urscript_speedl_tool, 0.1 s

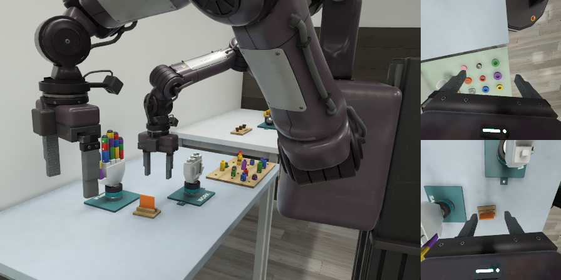R -141 345 947, 1 100 0, 94 -1 -33, 60. L -212 196 496, 0 100 0, 76 0 -65, 110. Base. Camera 466, 1 24 97, 100 -5 0

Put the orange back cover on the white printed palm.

speedl(in_tool([-0.124, -0.049, 0.108, 0.01, 0.00, -0.06]), a=5) # right
rq_move(116) # right
speedl(in_tool([0.000, 0.000, 0.000, 0.00, 0.00, 0.00]), a=5) # left
rq_move(0) # left
set_base([0.000, 0.000, 0.00])
